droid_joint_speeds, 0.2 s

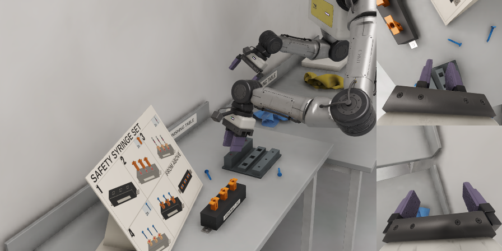R joints -28 17 -9 140 -3 -69 148, 314 -238 151, 67 0 -74, 58 -62 52, 94. L joints 23 47 -49 113 -150 86 72, 446 280 118, 29 12 -95, 37 -93 -1, 30. Torso joints 560. Base. Camera 682 1614 837, -7 -90 -43, -99 10 -5

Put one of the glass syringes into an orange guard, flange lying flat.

[0.00, 0.00, 0.00, 0.00, 0.00, 0.00, 0.00, 0.00, 0.13, -0.23, -0.32, 0.16, -0.10, 0.02, -0.50, 0.68, 0.000, 0.000, 0.000, 0.00]
